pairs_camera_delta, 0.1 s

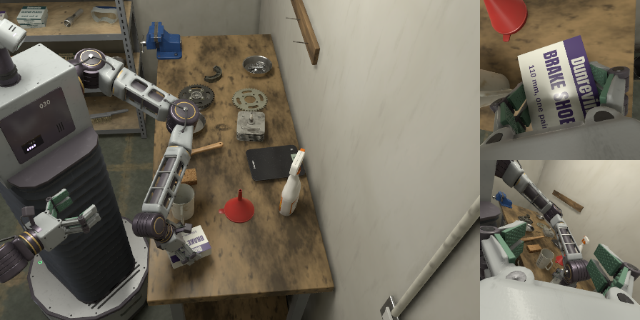R -427 118 1178, 58 -55 60, 81 30 -51, 112. L -173 288 1456, 40 42 81, 43 69 -58, 98. Camera 1362, 4 -66 -75

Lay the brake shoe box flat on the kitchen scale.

R: position x=+0 y=+0 z=+0 rotation rx=-0.1 ry=+0.0 rz=+0.0 | L: position x=+3 y=-7 z=-1 grip=-20
